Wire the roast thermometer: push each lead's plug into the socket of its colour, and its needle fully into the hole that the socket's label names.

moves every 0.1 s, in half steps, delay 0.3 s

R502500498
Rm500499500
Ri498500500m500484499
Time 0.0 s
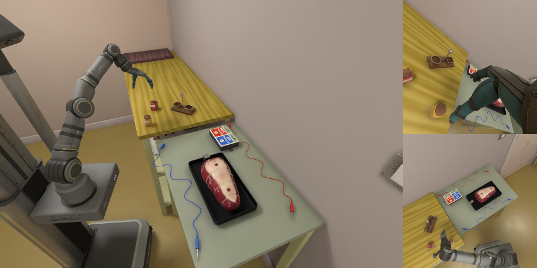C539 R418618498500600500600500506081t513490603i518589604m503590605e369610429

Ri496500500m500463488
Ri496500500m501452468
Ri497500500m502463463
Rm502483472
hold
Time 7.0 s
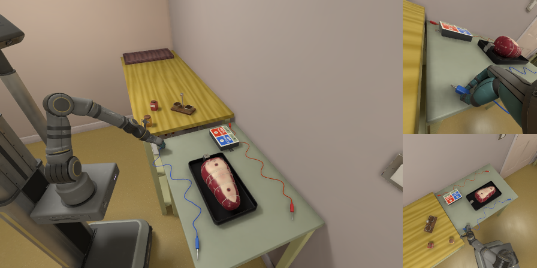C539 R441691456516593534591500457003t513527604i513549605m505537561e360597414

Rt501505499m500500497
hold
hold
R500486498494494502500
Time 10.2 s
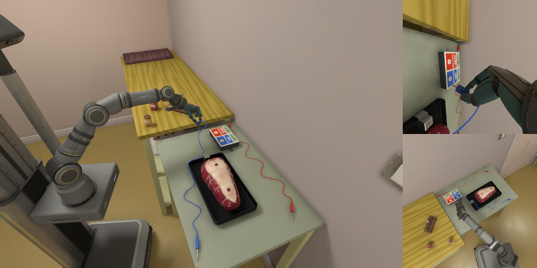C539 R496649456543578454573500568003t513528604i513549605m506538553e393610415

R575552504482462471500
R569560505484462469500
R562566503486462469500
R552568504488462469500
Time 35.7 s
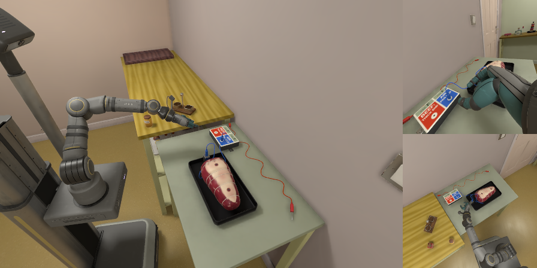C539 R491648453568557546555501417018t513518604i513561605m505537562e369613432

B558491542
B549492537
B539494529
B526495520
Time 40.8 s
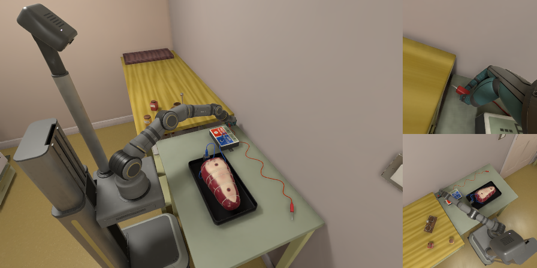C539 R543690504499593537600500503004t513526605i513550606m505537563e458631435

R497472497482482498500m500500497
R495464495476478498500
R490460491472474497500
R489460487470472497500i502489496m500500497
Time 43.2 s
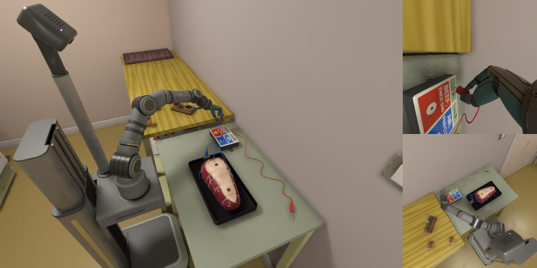C539 R526669487541578453575500566004t513527604i514548606m505538553e436612435

R470514472465484465500
R475518475469486466500
R482520481474488471500
R488518489481490477500
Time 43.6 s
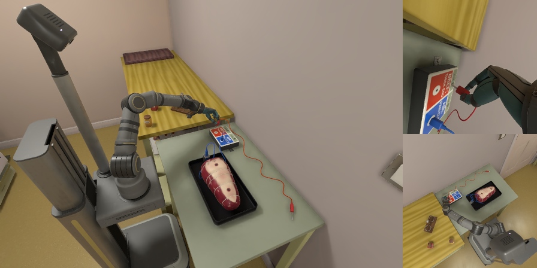C539 R521669482557561445569500572004t513527604i514548606m505538553e424611437

R496512493487494485500
hold
R500502498
hold
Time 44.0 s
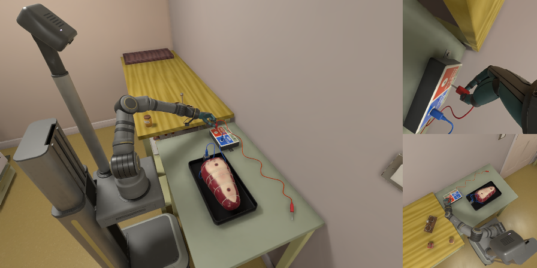C539 R518671479571540442563500577004t513527604i514548606m505538553e414616441

hold
hold
Rt502511496i501490496
hold
hold
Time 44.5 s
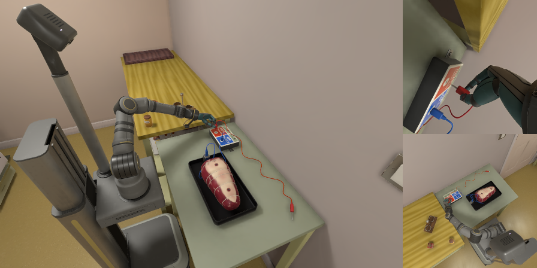C539 R518672479572537442563500578004t513527604i514548606m505538553e412618442

hold
hold
R500504498498494500500
R500508498497488497500
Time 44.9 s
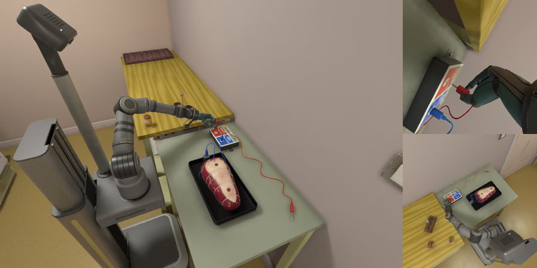C539 R518672479572537442563500578003t514527604i513548605m505538553e412618442

R501510496495482495500
R501512496495482495500
R501512496497486497500
R500510498
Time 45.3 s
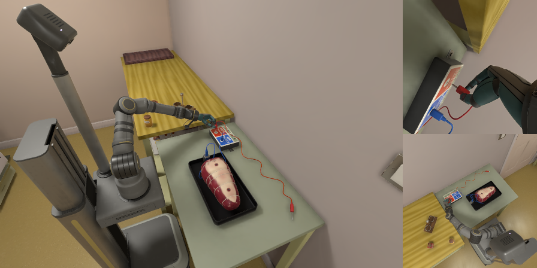C539 R518673479574536444560500580003t514527604i513548605m505538553e411619442

R500510498
R500510498
R502510499
R502510499
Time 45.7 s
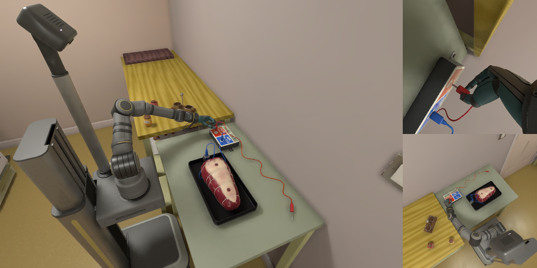C539 R518674479579534449554501584003t514527604i513548605m505538553e407622443

hold
hold
R500502498
hold
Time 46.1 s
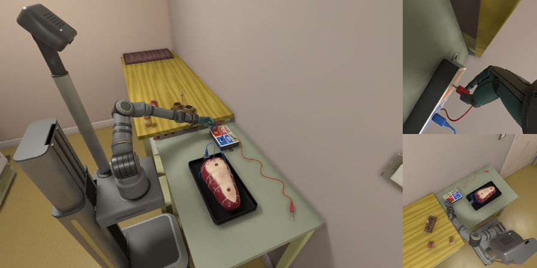C539 R518676479579534449554501584003t513527604i513548605m505538553e407624444

hold
hold
R502506499t502516495i503484494
R503510497t502520493i504480491
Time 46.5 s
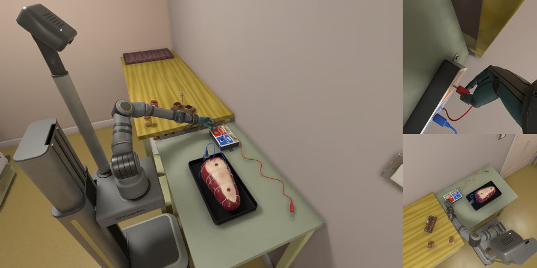C539 R518676479579534449554501584003t513527604i513548605m505538553e407624444

R503516497
R501516494t503520492i504479490
R501518496
R501520494
R501522494
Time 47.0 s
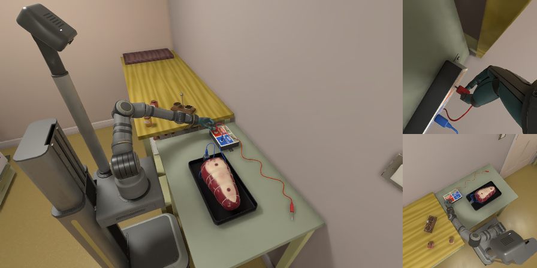C539 R518677479579534449554501584003t513528604i513548605m505538553e407625445

R501520494
R501524494
R504526493
R504524493
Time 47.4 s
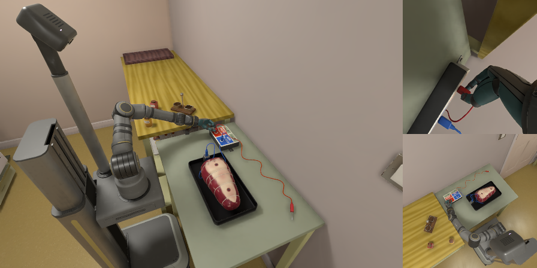C539 R518679479579533449554500584002t512529604i513549605m505538553e406627445

Rt505518494
hold
hold
hold
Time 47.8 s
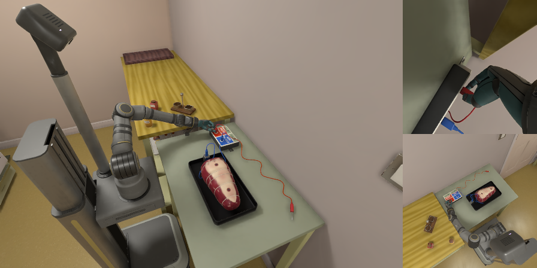C539 R518681478580533449554500584002t509530603i513550606m505538553e405629446

R505502497
R504494499
R504488501
R504486501
R504488501
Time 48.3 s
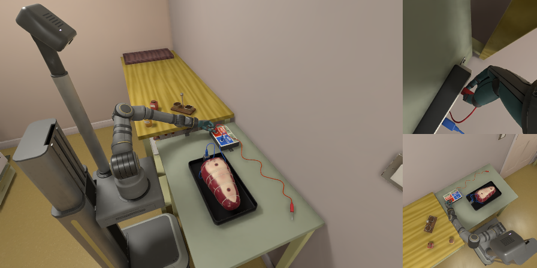C539 R518681478579533449554500584001t507530603i513550606m505538553e405629446

Rt504520492
hold
hold
hold
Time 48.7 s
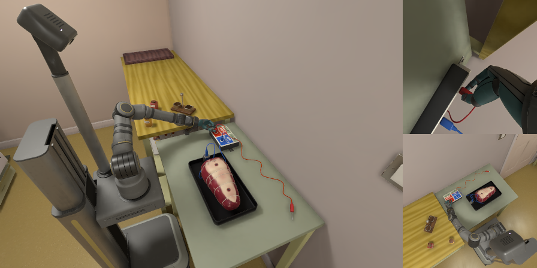C539 R518680479579534449554501584002t511528604i513548605m505538553e406627445

Rt502520492
R500498500
R500504500
R500510500
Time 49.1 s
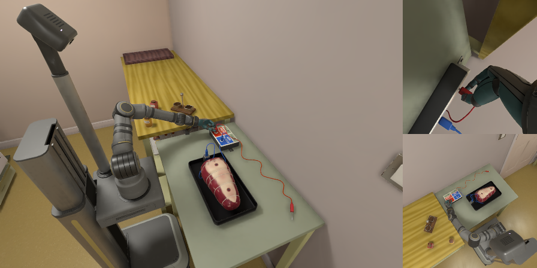C539 R518680479579534449554501584002t510528604i513548605m505538553e406627445

R500516498
R502520499
R502518499
R502516499
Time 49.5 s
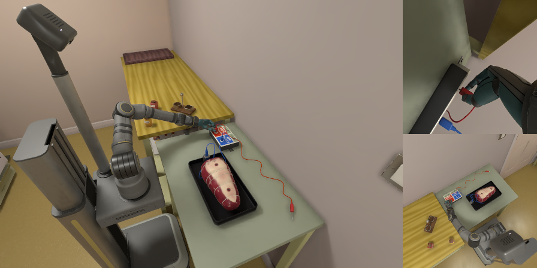C539 R518680479579533449554500584002t508528604i513548605m505538553e406627446

hold
hold
hold
R500504498t505516495i503484494
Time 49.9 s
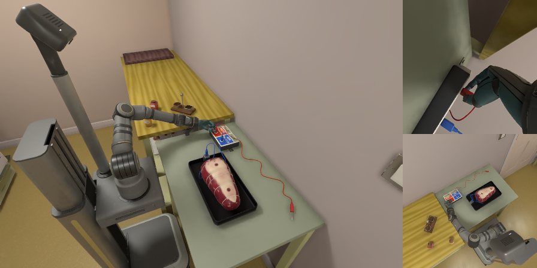C539 R518681479579533449554500584002t506528604i513548605m505538553e406629446

R500496498t502505499i501495499
Rt500499500i500501500
Rt500499500
Rt499498499i499501499
Rt500498500i500502500
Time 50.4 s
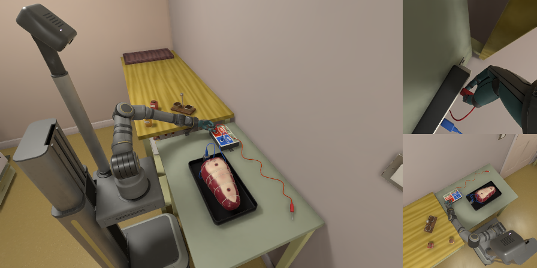C539 R518681479579533449554500584003t507528604i513549606m505538553e406629446

Rt501495500i500506500m500500501
Rt503494501i499507500m500501503
Rt504496501m500499506
Rt504501501i500501500m500497505
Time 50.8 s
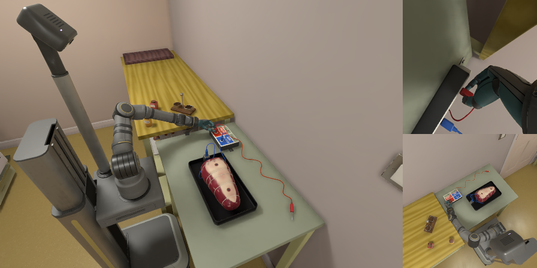C539 R518681479579534449554501584007t507525604i513551606m505538553e406628446

R496490501t503497500i500504500m500499505
R486478505t502497500m500499503
R477458503m500501503
R469436499t501498500
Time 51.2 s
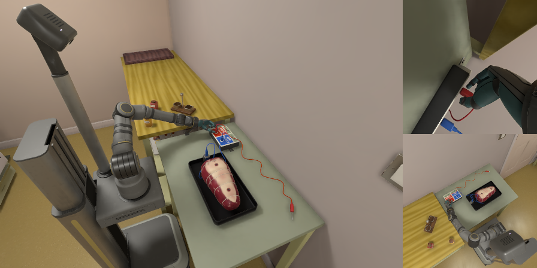C539 R518681479579534449554501584014t510521605i512557605m506537558e406628446

R471418485501504502500
R476410472505510505500
R483408459508518510500
R490410448511528515500
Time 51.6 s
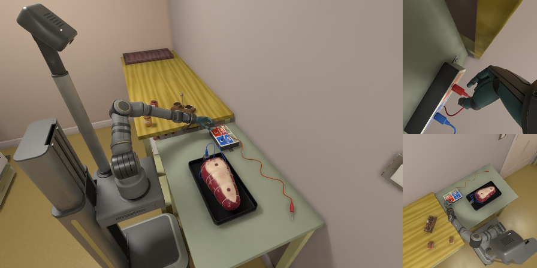C539 R515676479579534449554501584018t512518605i512561606m506536562e405623443

R496414441514534520500
R499416436518538521500
R500420434518538519500
R500426434519536517500
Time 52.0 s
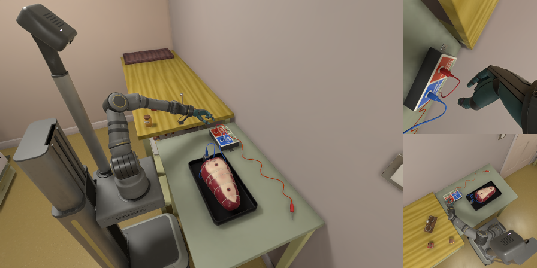C539 R511660473572540443562500579018t513518605i512561606m506537562e406609434

R500438440517532514500
R498450450514526512500
R498468467508518508500
R498482481
